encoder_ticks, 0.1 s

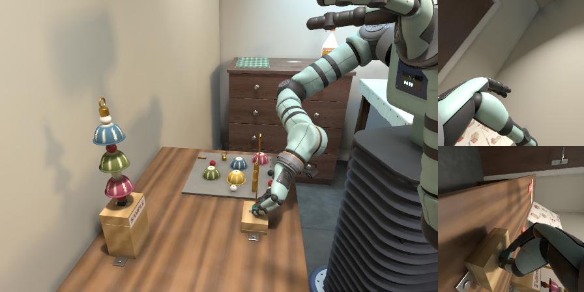R joints 63 19 -72 92 28 -69 31, 522 77 43, 62 -21 -76, 33 95 1, 4, tips 12 27 104, 13 49 105, 5 38 53. L joints 44 18 18 131 19 -81 105, 545 315 475, 94 -35 1, -33 -88 -34, 81, tips 13 10 103, 18 -89 104, 3 -90 105. Torso joints 234. Base. Camera 690 601 483, -13 -88 -45, -99 16 -1
2763,2269,1231,3092,2372,1267,2397,4,12,27,104,13,49,105,5,38,53,2544,2255,2251,3544,2268,1128,3241,81,13,10,103,18,-89,104,3,-90,105,234,0,0,2048

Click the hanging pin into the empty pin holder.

2764,2270,1231,3093,2374,1267,2396,0,15,38,101,15,39,102,5,37,54,2545,2255,2251,3543,2268,1129,3241,81,13,10,103,18,-89,104,3,-89,105,234,0,0,2048
